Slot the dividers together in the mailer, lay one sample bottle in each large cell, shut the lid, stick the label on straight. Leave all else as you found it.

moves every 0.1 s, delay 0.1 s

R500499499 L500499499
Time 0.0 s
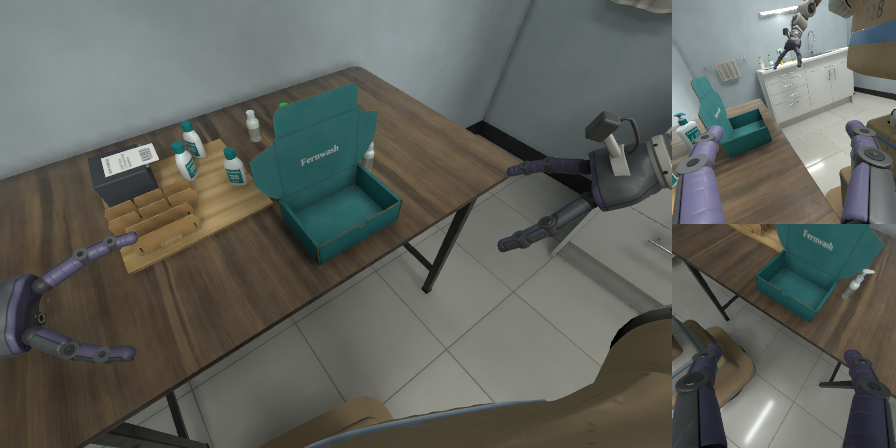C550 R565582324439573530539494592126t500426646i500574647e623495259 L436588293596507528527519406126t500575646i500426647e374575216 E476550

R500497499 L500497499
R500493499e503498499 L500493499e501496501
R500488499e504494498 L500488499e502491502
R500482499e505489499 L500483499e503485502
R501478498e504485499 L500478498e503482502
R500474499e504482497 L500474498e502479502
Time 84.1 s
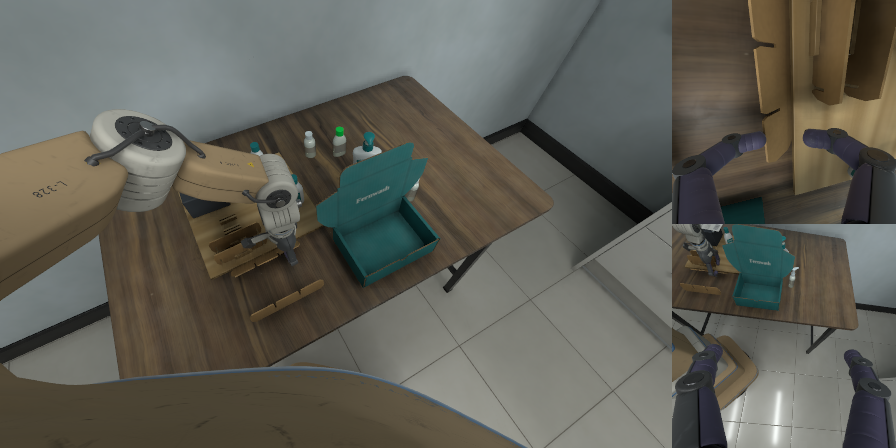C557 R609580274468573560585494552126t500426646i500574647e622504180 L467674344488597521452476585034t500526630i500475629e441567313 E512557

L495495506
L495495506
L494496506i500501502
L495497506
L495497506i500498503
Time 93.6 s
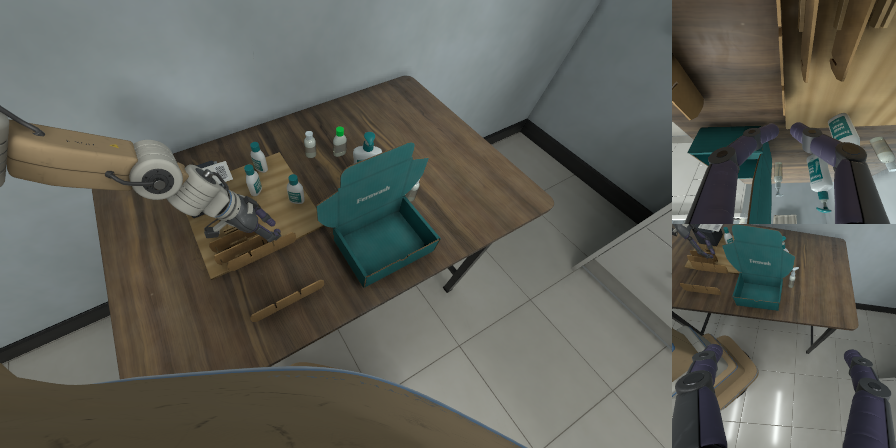C557 R609580273468573560585494552126t500426646i500574647e622504179 L464656346541588523451499587011t500515645i500487646e399556309 E512557

L501508500499500502500
L502511501499500502500
L502512501498500503500
L502512501498500503500
L502511501499500503500
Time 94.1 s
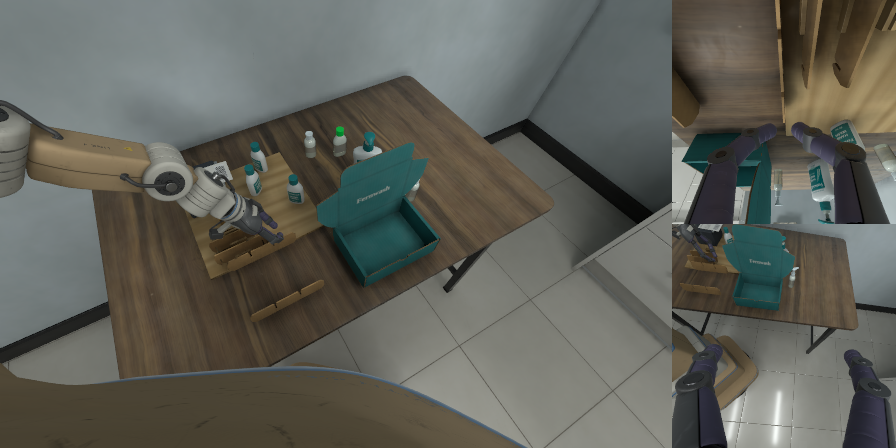C557 R609580273468573560585494552126t500426646i500574647e622504179 L465661347538590521451500587015t500516646i500485647e404558310 E512557

L501507500
hold
hold
hold
hold
hold
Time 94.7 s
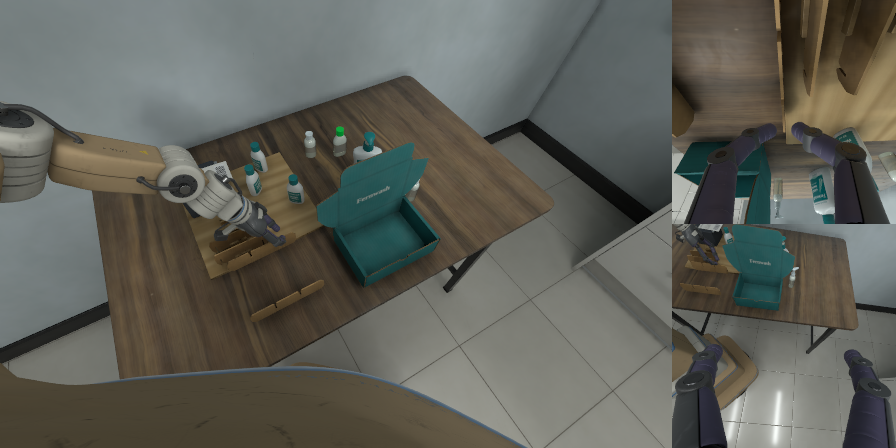C557 R609580273468573560585494552126t500426646i500574647e622504179 L465664347535591521451499587015t500516646i500484647e407560311 E512557

L499499500
hold
L499499500499500500500
hold
hold
hold
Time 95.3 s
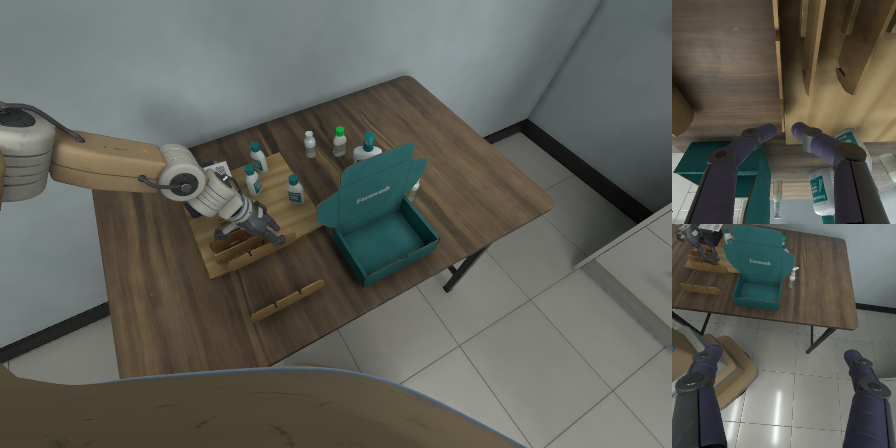C557 R609580273468573560585494552126t500426646i500574647e622504179 L465664347535591520451500587015t500516646i500484647e407560311 E512557

L499505498
L499511497
L499512498501500500500
L499510499
L499509499
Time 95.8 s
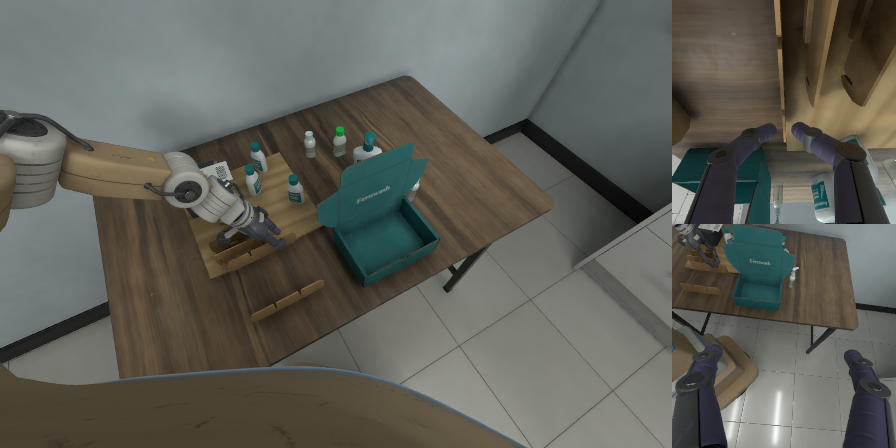C557 R609580273468573560585494552126t500426646i500574647e622504179 L465669347535591520451500587015t500516646i500484647e408563311 E512557

L499509499
L499505499
hold
hold
Lt500495500i500505500
hold
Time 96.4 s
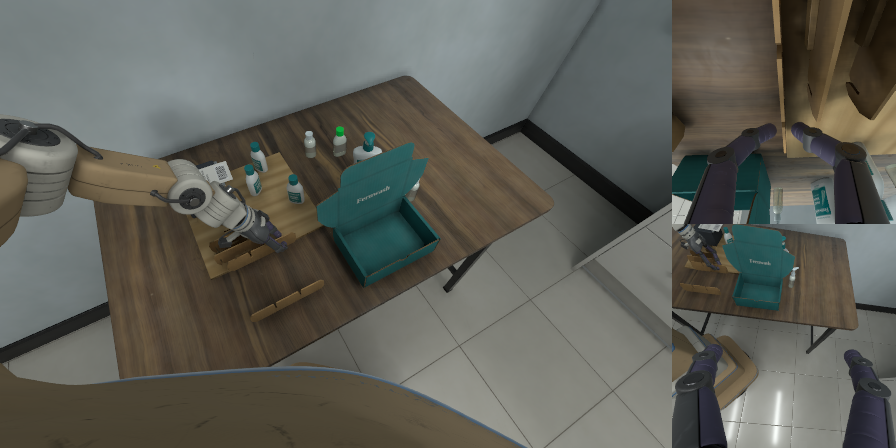C557 R609580273468573560585494552126t500426646i500574647e622504179 L465672347535591520451499587015t500516646i500485647e410566310 E512557

Lt500495500i500505500
Lt500495500i500506500
Lt500495500i500505500
Lt500495500i500506500
Lt500498499i500504498
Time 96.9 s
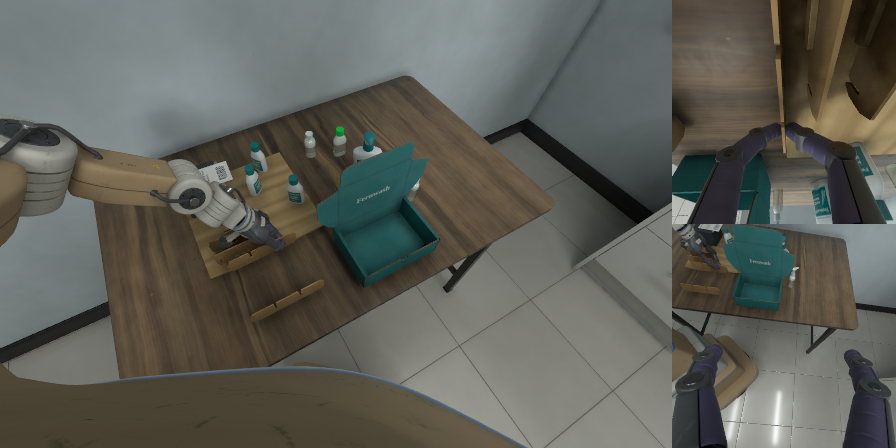C557 R609580273468573560585494552126t500426646i500574647e622504179 L465672347535591520451499587000t500508646i500491647e410566310 E512557

Lt500495497i500509495
Lt500492495i500513492
Li500512494
Lt500492496i500512494
L500497498i500512495
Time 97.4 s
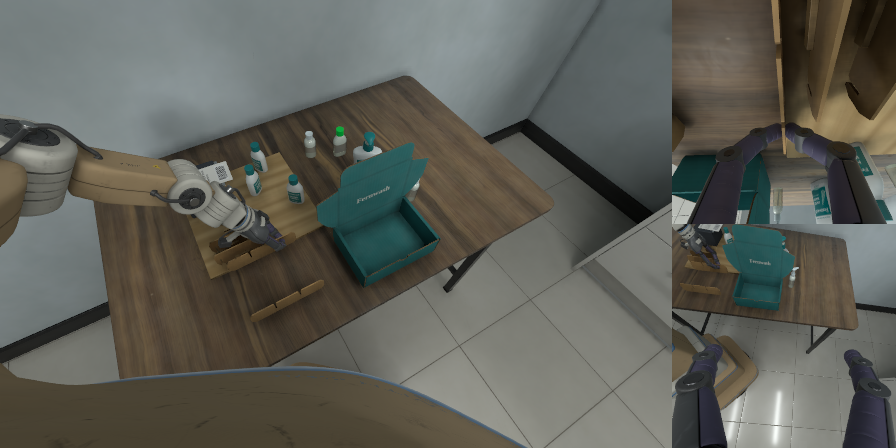C557 R609580273468573560585494552126t500426646i500574647e622504179 L465672347535591520451499587000t500507645i500493646e410566310 E512557

L501494496
L504493492500501500500
L509495487500502500500
L512498483500503499500
L513499482500503499500e504500502
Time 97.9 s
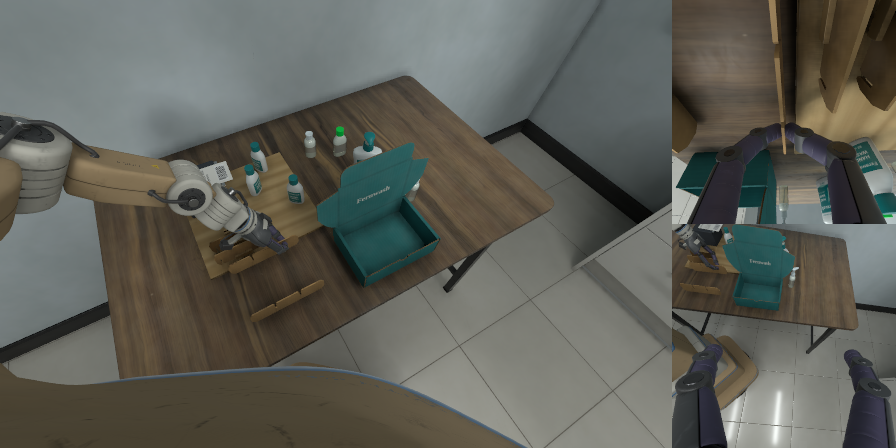C557 R609580273468573560585494552126t500426646i500574647e622504179 L468670343535591520452499588000t500507645i500493646e409565310 E512557

L510499485500502500500
hold
hold
hold
L499501499498501500500
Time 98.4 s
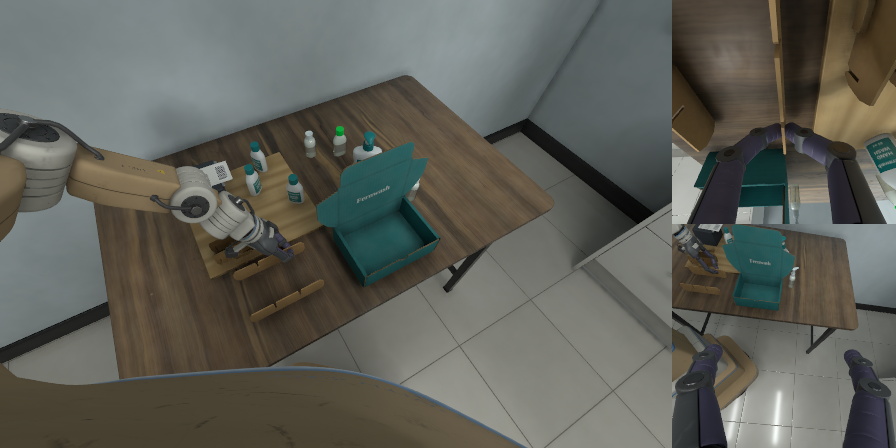C557 R609580273468573560585494552126t500426646i500574647e622504179 L471670339536591519455500589000t500507645i500493646e410564311 E512557

L499503500497502500500
L499503500
L499502499
L499501499
hold
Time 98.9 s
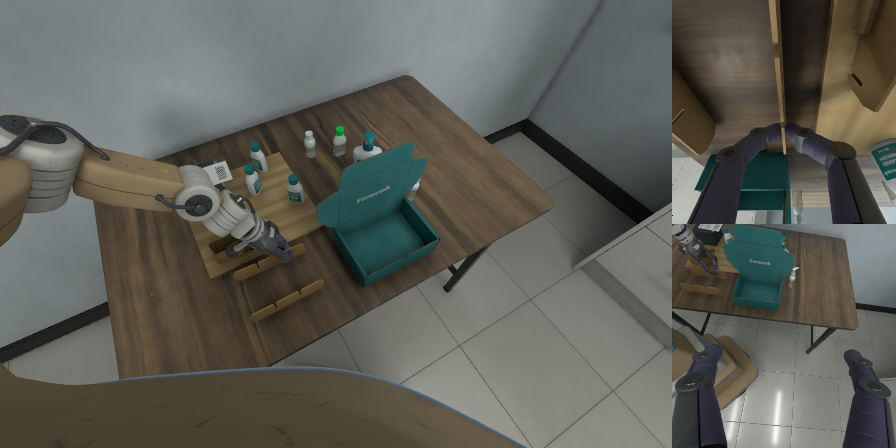C557 R609580273468573560585494552126t500426646i500574647e622503179 L471671338536592516456502590000t500507645i500493646e412565311 E512557

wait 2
Lt500496498i500506497
Lt500499500i500501500
Lt500502500i500498500
Lt500504500i500496500
Lt500507500i500493500
Lt500506500
hold
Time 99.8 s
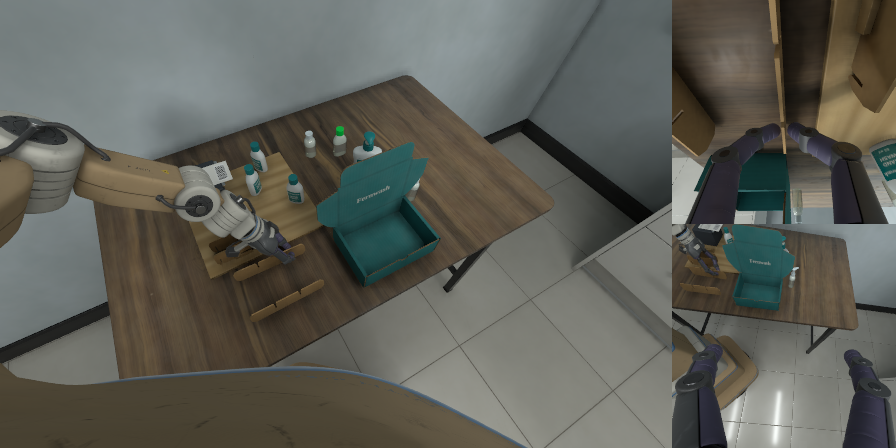C557 R609580273468573560585494552126t500426646i500574647e622504179 L471672339536592516456502590009t500513646i500487646e412565311 E512557

hold
hold
hold
hold
hold
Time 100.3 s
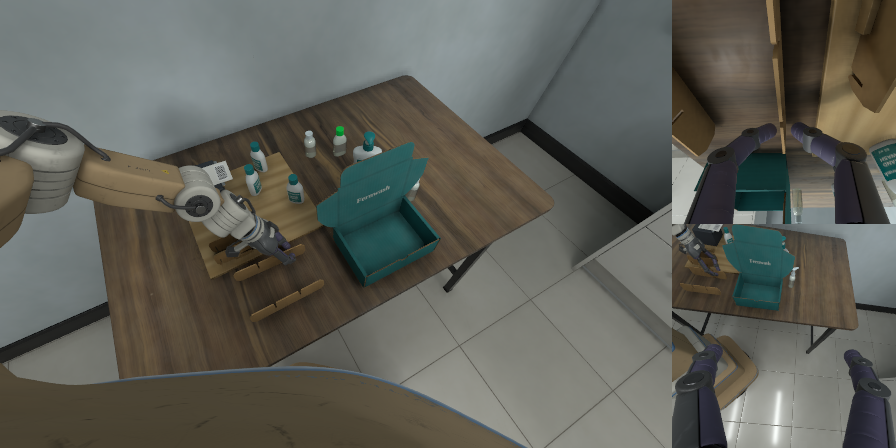C557 R609580273468573560585494552126t500426646i500574647e622504179 L471672339536592516456502590015t500516646i500484647e412565311 E512557

hold
hold
hold
hold
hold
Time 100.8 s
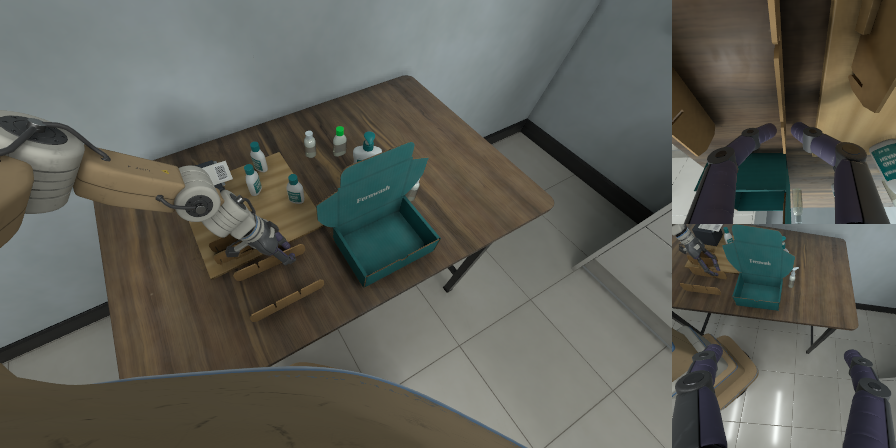C557 R609580273468573560585494552126t500426646i500574647e622504179 L471672339536592516456502590015t500516646i500484647e412565311 E512557

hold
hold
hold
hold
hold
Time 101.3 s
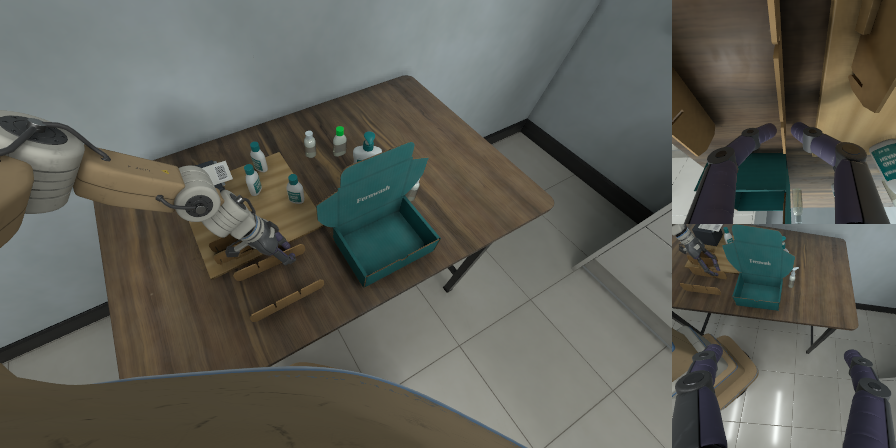C557 R609580273468573560585494552126t500426646i500574647e622504179 L471672339536592516456502590015t500516646i500484647e412565311 E512557

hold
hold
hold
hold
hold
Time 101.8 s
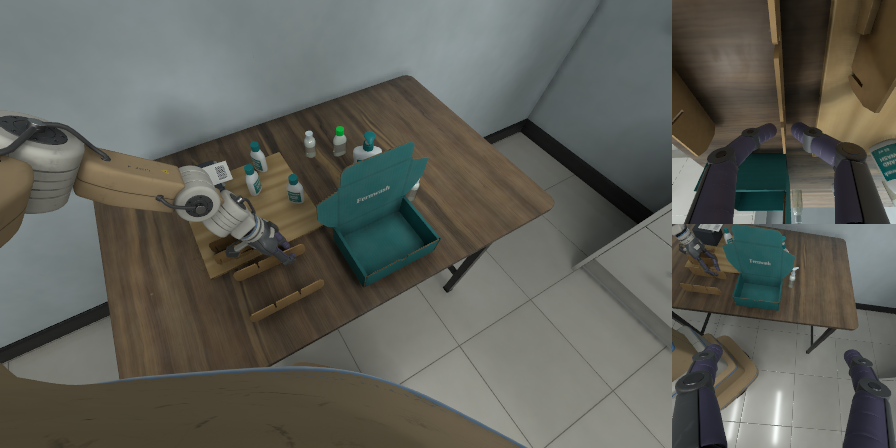C557 R609580273468573560585494552126t500426646i500574647e622504179 L471672339536592516456502590015t500516646i500484647e412565311 E512557

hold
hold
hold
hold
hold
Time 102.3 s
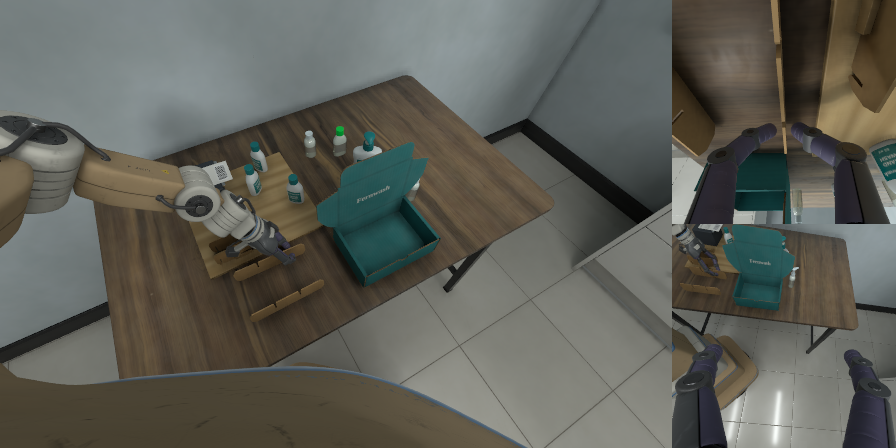C557 R609580273468573560585494552126t500426646i500574647e622504179 L471672339536592516456502590015t500516646i500484647e412565311 E512557

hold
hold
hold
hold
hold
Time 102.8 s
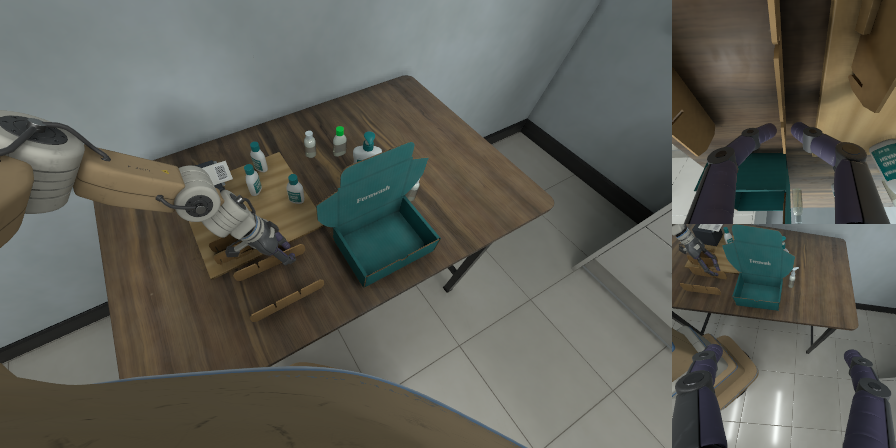C557 R609580273468573560585494552126t500426646i500574647e622504179 L471672339536592516456502590015t500516646i500484647e412565311 E512557

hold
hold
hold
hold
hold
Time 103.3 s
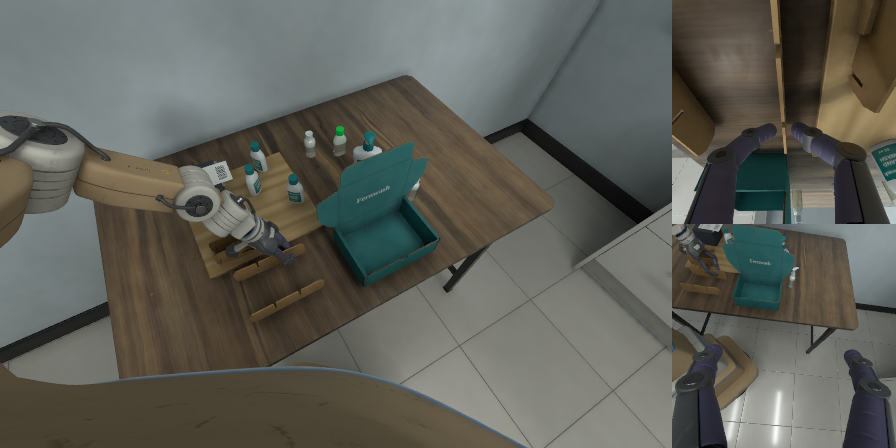C557 R609580273468573560585494552126t500426646i500574647e622504179 L471672339536592516456502590015t500516646i500484647e412565311 E512557

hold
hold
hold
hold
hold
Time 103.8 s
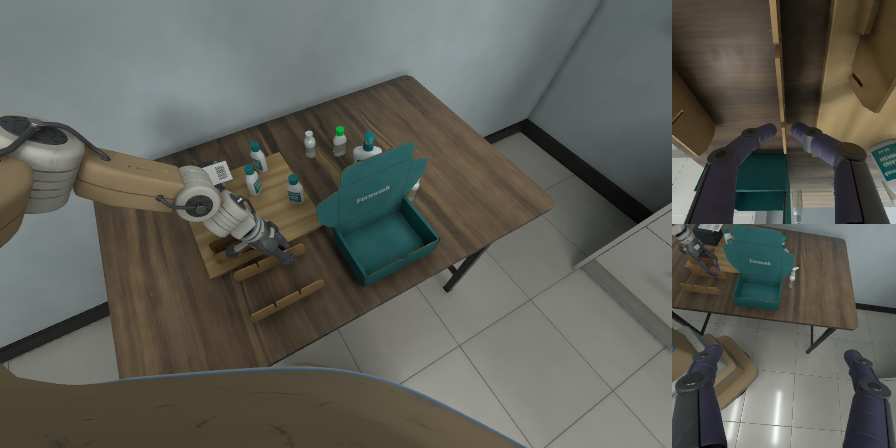C557 R609580273468573560585494552126t500426646i500574647e622504179 L471672339536592516456502590015t500516646i500484647e412565311 E512557

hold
L499490499
L499481499
L496474501500500501500
L492473502499499503500
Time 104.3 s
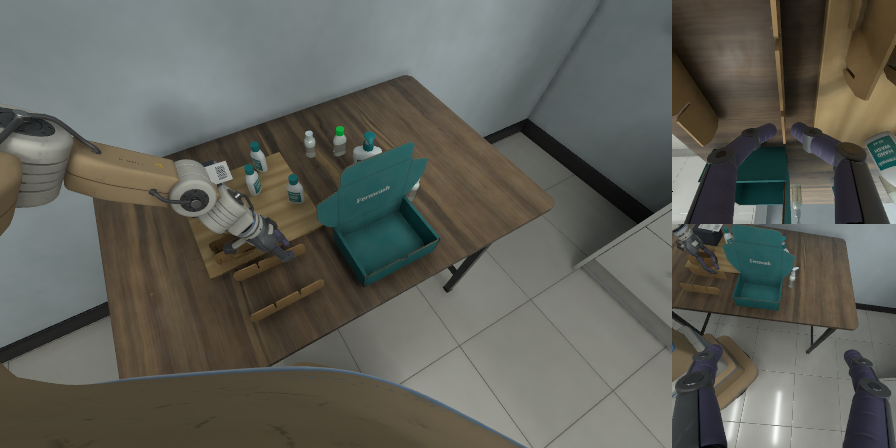C557 R609580273468573560585494552126t500426646i500574647e622504179 L471667338536592516456502590015t500516646i500484647e410563311 E512557

L483473505497499505500
L473475509495499508500
L463479513494499511500
L455483515493498513500
L451489515493498514500e506483506
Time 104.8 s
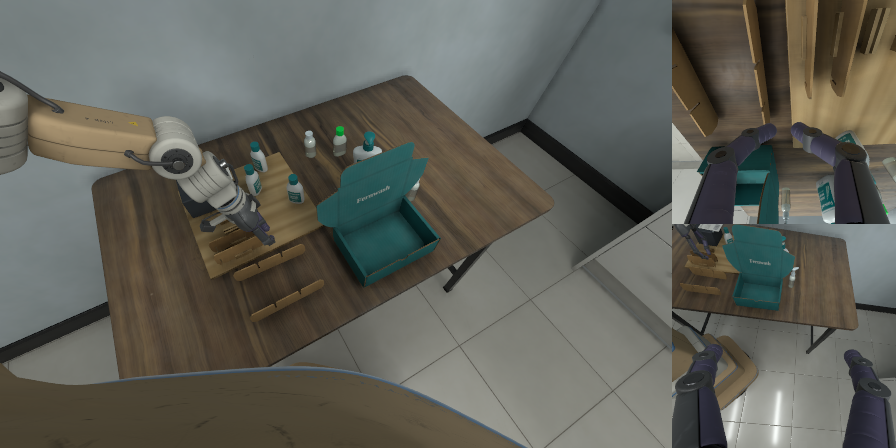C557 R609580273468573560585494552126t500426646i500574647e622504179 L458655343523597511454501589015t500516646i500484647e406552313 E512557

L452495514493498514500e511489506
L460502512495499512500e515495506
L469508508496499509500e515504505
L480514505497499507500
L489517502498499505500
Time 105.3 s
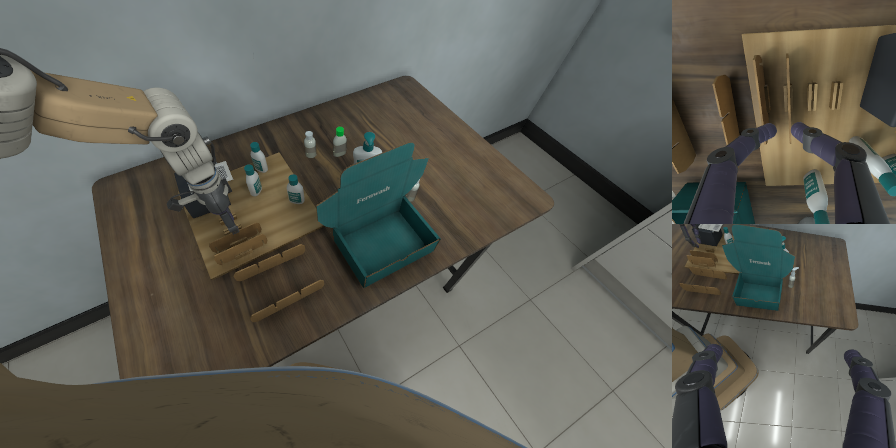C557 R609580273468573560585494552126t500426646i500574647e622504179 L438656349504600501451501587015t500516646i500484647e410548315 E512557

L496512501
L498505499500500501500
hold
hold
L499508499
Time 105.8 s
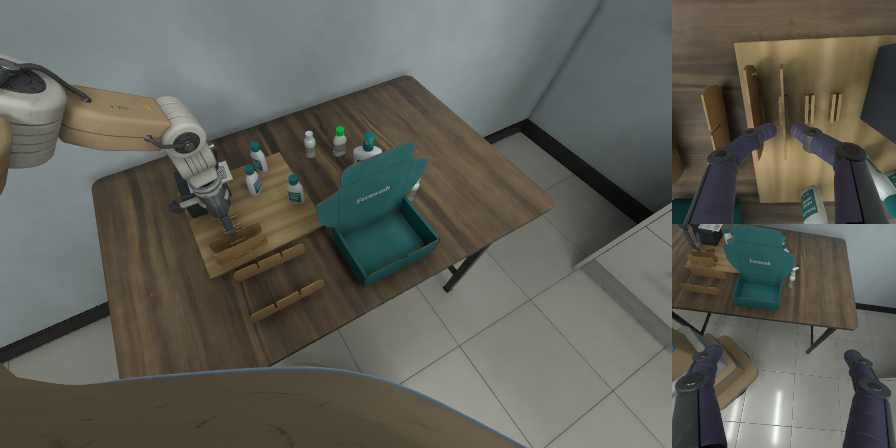C557 R609580273468573560585494552126t500426646i500574647e622504179 L436660350500600500451500587015t500516646i500484647e414552316 E512557

L499518498
L499521498
L500518499
L500510499
L500503499
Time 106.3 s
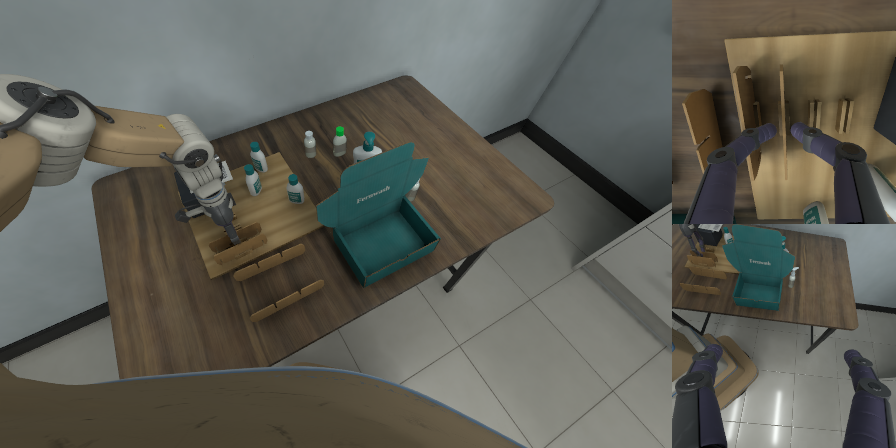C557 R609580273468573560585494552126t500426646i500574647e622504179 L436669349500600499451501587015t500516646i500484647e418558315 E512557

hold
Lt500496501i500505500
hold
Lt500495500i500505500
Lt500494500i500506500
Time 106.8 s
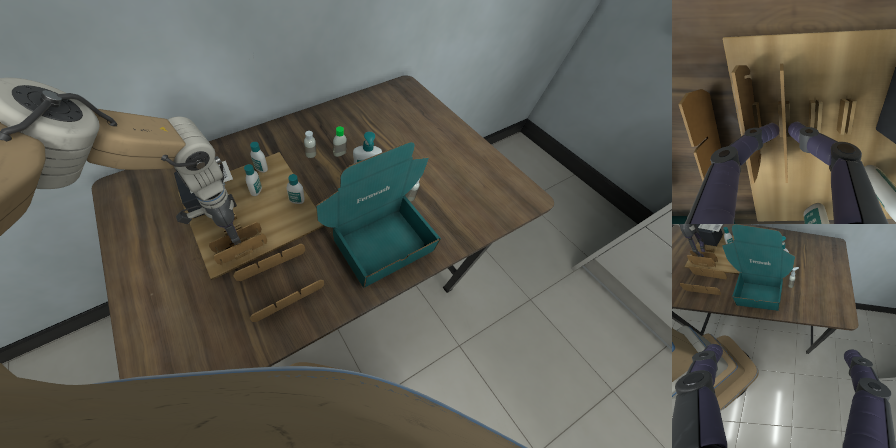C557 R609580273468573560585494552126t500426646i500574647e622504179 L436669349500600500451500587007t500512647i500488647e418559315 E512557

Lt500494500i500505500
Lt500495500i500506500
Lt500495497i500509496
Lt500485491i500524486
Lt500476484i500535475
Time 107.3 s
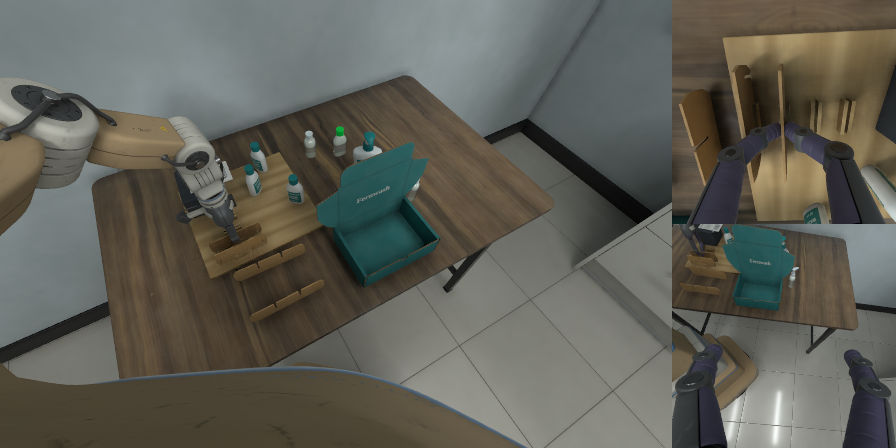C557 R609580273468573560585494552126t500426646i500574647e622504179 L436669350500600500451500587000t500507646i500493647e418559315 E512557

Lt500475484i500536474
Lt500475484i500536474
hold
hold
L499489499
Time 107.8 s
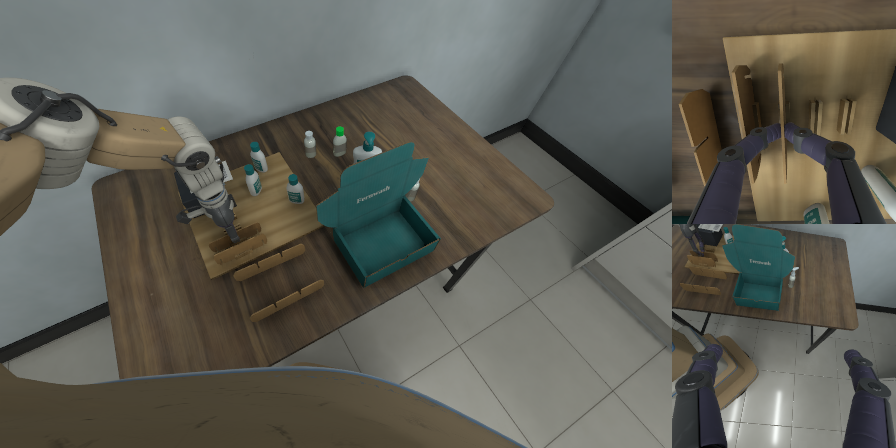C557 R609580273468573560585494552126t500426646i500574647e622504179 L436669349500600500451500587000t500506645i500493646e418559315 E512557

L499480499500499501500
L500473498500494500500
L502472495500489500500
L504473491500484500500
L506476488500482500500
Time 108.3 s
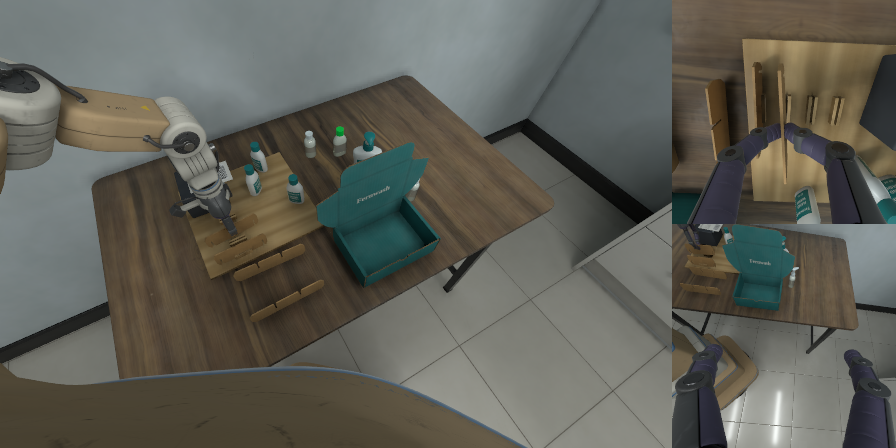C557 R609580273468573560585494552126t500426646i500574647e622504179 L437659348500600500442500581000t500506645i500493646e413552316 E512557

L507479486500481500500
L508481485499481500500
L508484484499481500500
L509485484500481500500
L509487484500482500500e496494499
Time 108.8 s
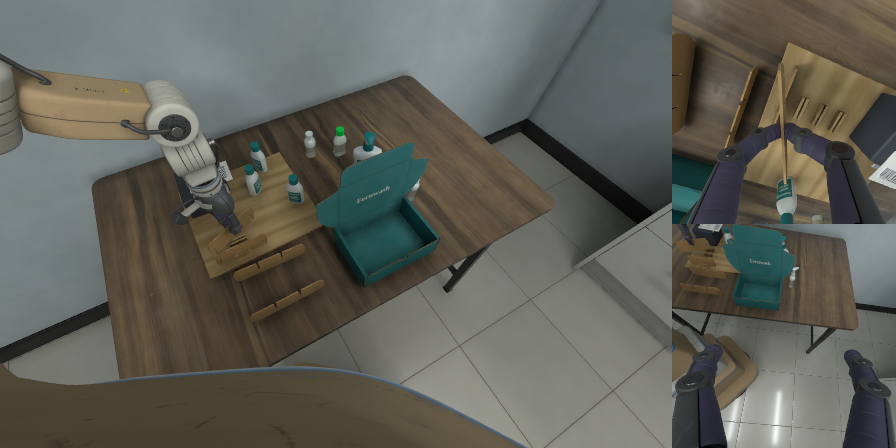C557 R609580273468573560585494552126t500426646i500574647e622504179 L441648341499600501416499555000t500506645i500493646e406547314 E512557

L509488483499481500500e497495499
L510491483499481499500e501498501
L510493483499481500500
L511494482500481500500
L511495482500481500500
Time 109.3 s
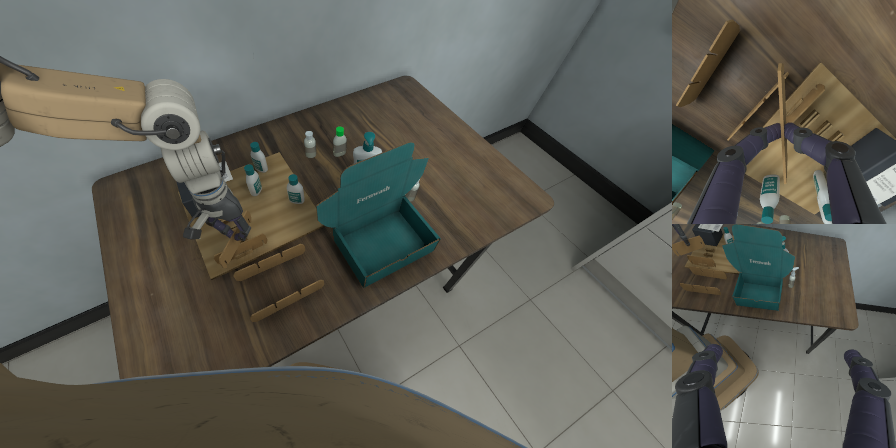C557 R609580273468573560585494552126t500426646i500574647e622504179 L446644333499600500404499527000t500506645i500493646e406546314 E512557

L511498482500481500500
L512500482500481499500
L513503481500481499500
L512505482499481500500
L512507482499481500500
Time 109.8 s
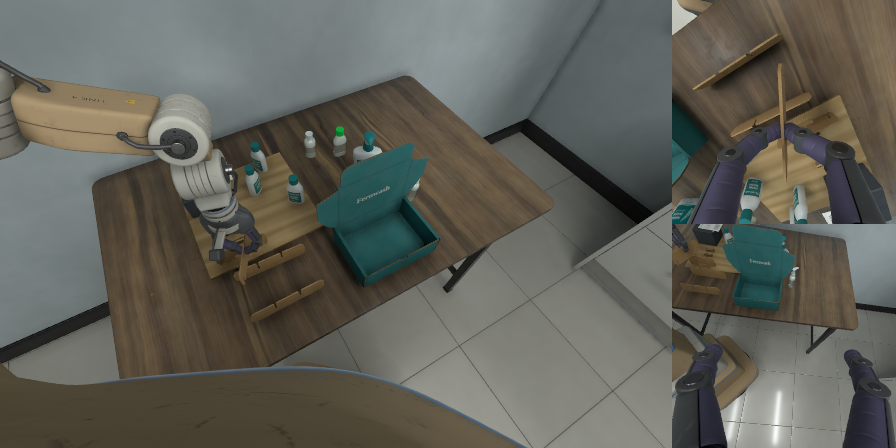C557 R609580273468573560585494552126t500426646i500574647e622504180 L453645324500600500400500493000t500506645i500493646e407549314 E512557

L512510483500481500500
L509515485500482500500
L507520487500482500500
L504521492500484500500
L502519496500488499500
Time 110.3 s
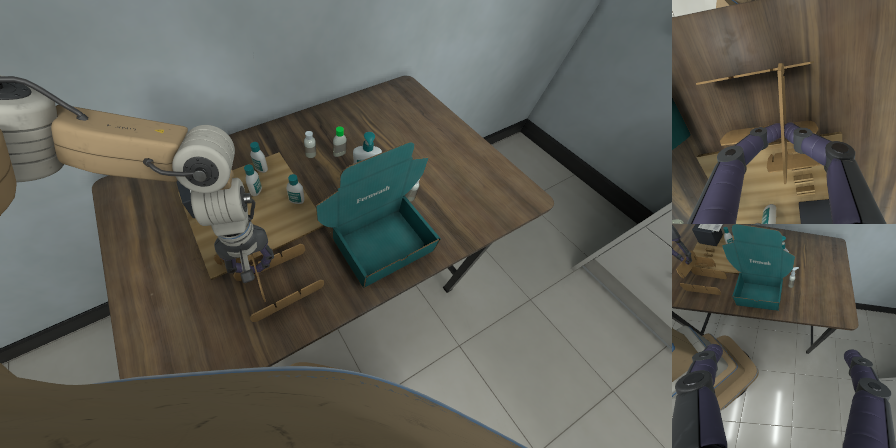C557 R609580273468573560585494552126t500426646i500574647e622504180 L458653317499600500408499461000t500506645i500493646e412556314 E512557

L500511498501493499500
hold
hold
hold
L498501499501501498500
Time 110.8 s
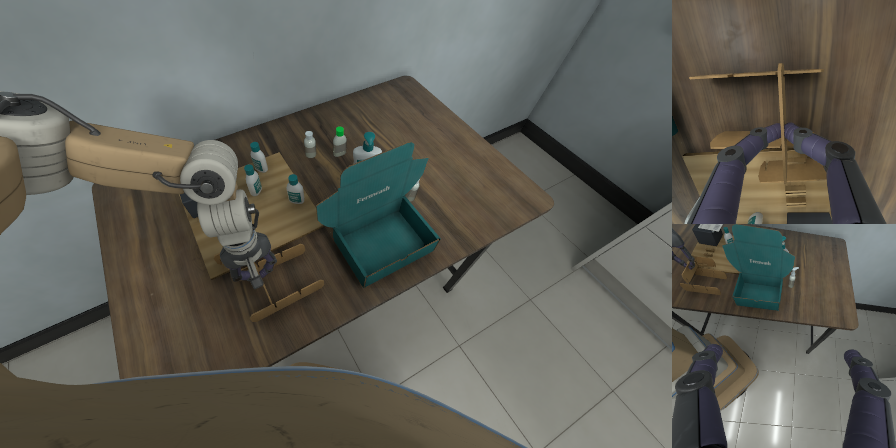C557 R609580273468573560585494552126t500426646i500574647e622504180 L459657316500600500412500453000t500506645i500493646e413560313 E512557

L498502499502501496500
L498503498501500496500
L498502499
L499503499
L499504499
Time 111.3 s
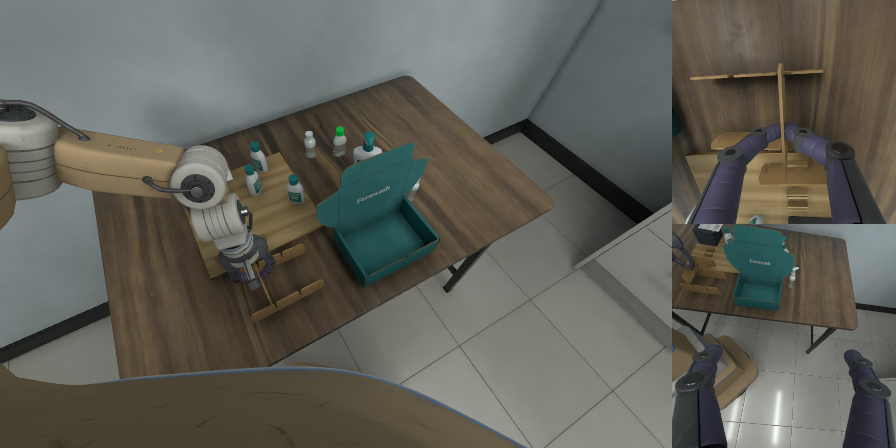C557 R609580273468573560585494552126t500426646i500574647e622504180 L458659316504600502412504453000t500506645i500493646e409561312 E512557

L499504499
L499504499
L500505500
L501506500
L501507500e505502501
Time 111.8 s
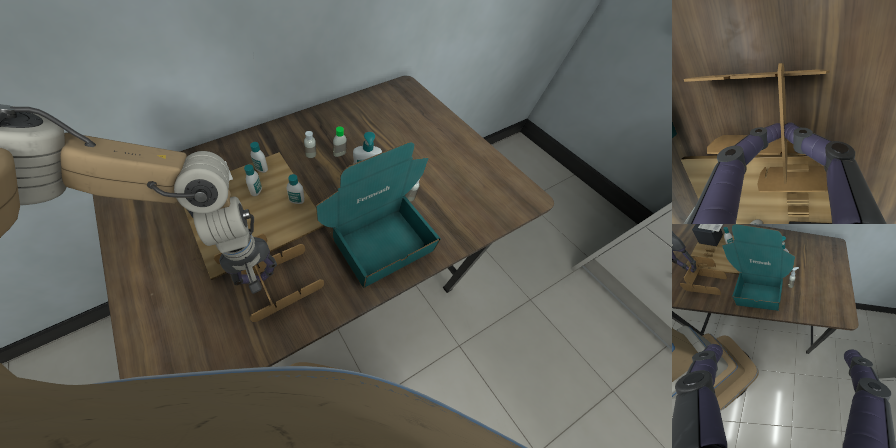C557 R609580273468573560585494552126t500426646i500574647e622504180 L459662316504600502412504454000t500506645i500493646e410563311 E512557

L500507500
L500507500
L500507500
L501506500
L501506500
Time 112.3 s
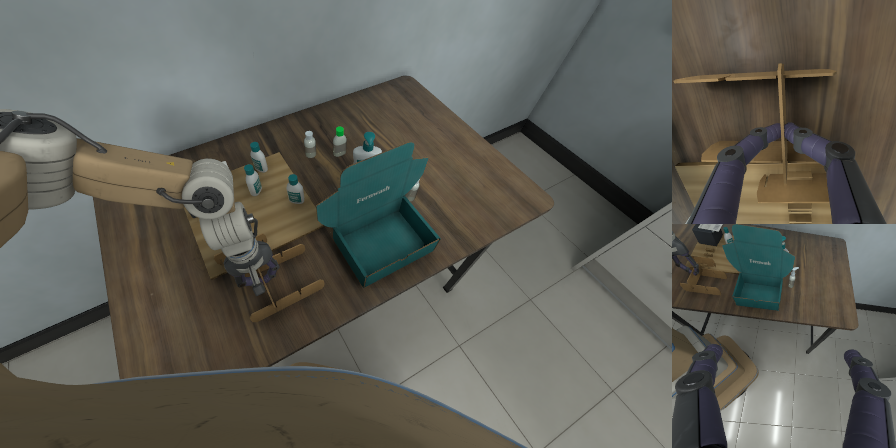C557 R609580273468573560585494552126t500426646i500574647e622504180 L459666317504600501412504454000t500506645i500493646e412565311 E512557

L499505500
L499504499t500476485i500537473
L499502499
hold
hold
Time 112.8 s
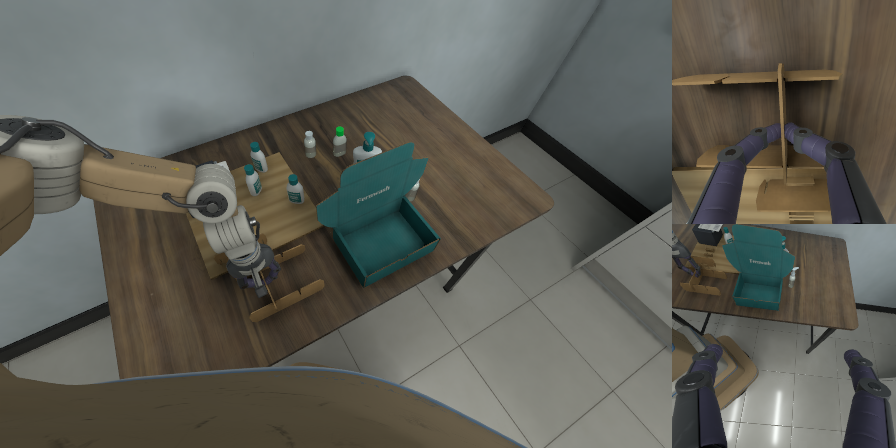C557 R609580273468573560585494552126t500426646i500574647e622504180 L459668317504600502412504454000t500506645i500494646e413566311 E512557

hold
L498499501
L498500501
L499501499
L501501496
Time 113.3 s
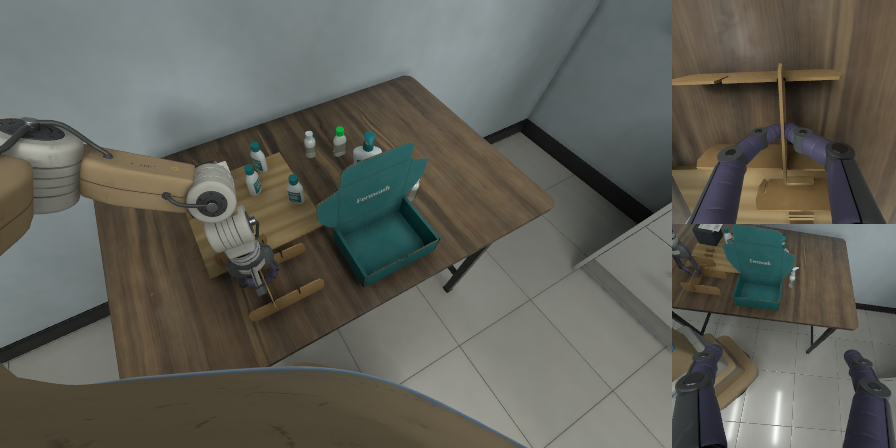C557 R609580273468573560585494552126t500426646i500574647e622504180 L459668317504600502412504454000t500506645i500494646e413566311 E512557

L500501498
L498501502
L498501500
L500501497
L499502498
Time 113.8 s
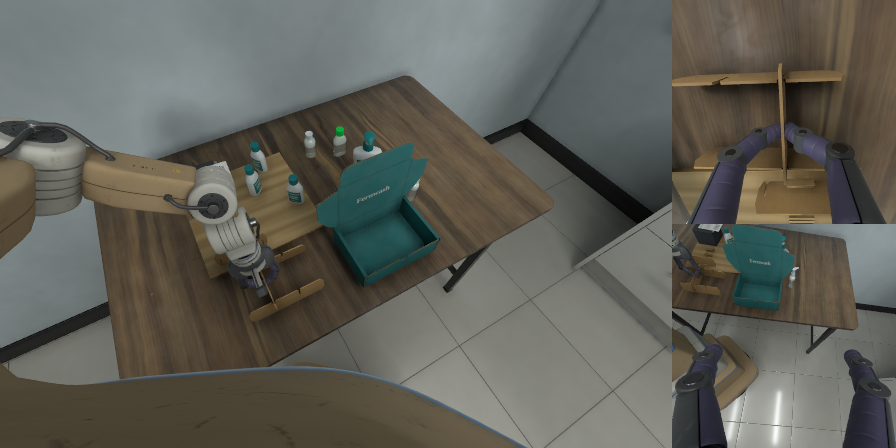C557 R609580273468573560585494552126t500426646i500574647e622504180 L459669317504600502412504454000t500506645i500494646e413567311 E512557

L498501502
L498501501
L500501498
L500502498
L499501500
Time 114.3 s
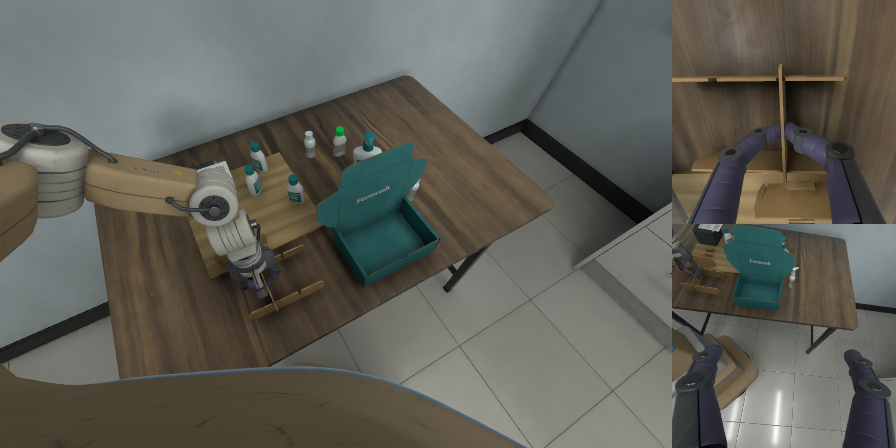C557 R609580273468573560585494552126t500426646i500574647e622504180 L459671317504600502412504454000t500506645i500494646e413567310 E512557

L498502500
L499503499
L499503498
L499502499
hold
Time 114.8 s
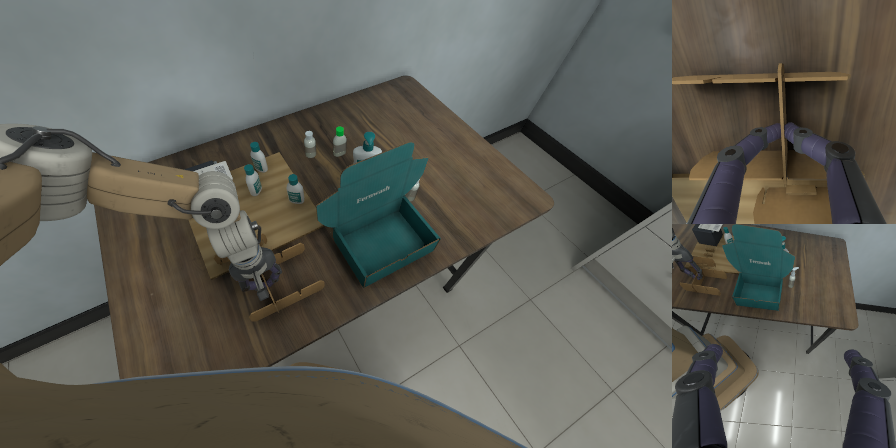C557 R609580273468573560585494552126t500426646i500574647e622504180 L460672317504600502412504454000t500506645i500494646e414568310 E512557

hold
hold
hold
L499499499t500482490i500530481
Lt500494497i500511495
